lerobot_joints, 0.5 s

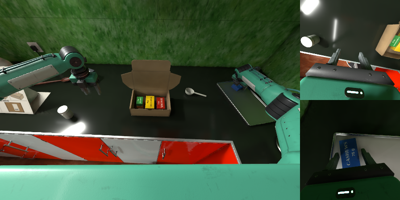R joints 66 43 -75 34 49 -58 70, 754 -692 31, 24 -51 -83, -91 -42 -1, 73. L joints 79 59 -81 110 84 -92 51, 546 307 189, 0 0 -100, 0 -100 0, 60. Torso joints 708. Base. Head 0 52. Camera 131 -1 652, 61 0 -79, -1 -100 0
{"right_j1.pos": 66.0, "right_j2.pos": 42.8, "right_j3.pos": -75.3, "right_j4.pos": 34.4, "right_j5.pos": 48.8, "right_j6.pos": -57.8, "right_j7.pos": 69.6, "right_grip.pos": 66, "left_j1.pos": 79.1, "left_j2.pos": 58.6, "left_j3.pos": -80.7, "left_j4.pos": 110.0, "left_j5.pos": 84.4, "left_j6.pos": -91.9, "left_j7.pos": 51.0, "left_grip.pos": 54, "t1.pos": 708.0, "forward.pos": 0.0, "left.pos": 0.0, "turn_left.pos": 0.0, "pan.pos": -0.3, "tilt.pos": 51.9}

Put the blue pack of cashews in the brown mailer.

{"right_j1.pos": 66.0, "right_j2.pos": 42.7, "right_j3.pos": -75.3, "right_j4.pos": 34.2, "right_j5.pos": 48.8, "right_j6.pos": -57.9, "right_j7.pos": 69.5, "right_grip.pos": 60, "left_j1.pos": 79.1, "left_j2.pos": 58.6, "left_j3.pos": -80.7, "left_j4.pos": 110.0, "left_j5.pos": 84.4, "left_j6.pos": -91.9, "left_j7.pos": 51.0, "left_grip.pos": 54, "t1.pos": 708.0, "forward.pos": -0.1, "left.pos": 0.0, "turn_left.pos": 0.0, "pan.pos": -0.3, "tilt.pos": 51.9}
